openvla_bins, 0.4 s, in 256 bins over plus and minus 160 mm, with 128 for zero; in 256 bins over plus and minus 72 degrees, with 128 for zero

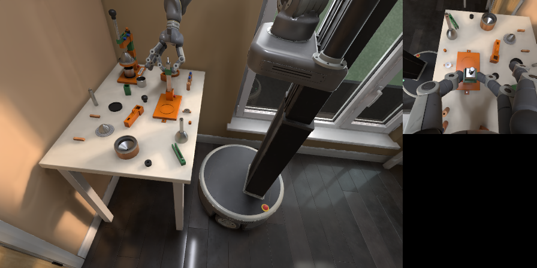R -158 -318 911, -13 98 15, -99 -13 -2, 24, tips 0 -25 175, 30 94 176, 0 22 178, -30 95 176. Base. Camera 1426, 8 -67 -74

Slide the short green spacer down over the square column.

126 145 149 102 126 128 14 128 127 128 128 128 128 128 128 128 128 128 128 128 128 128
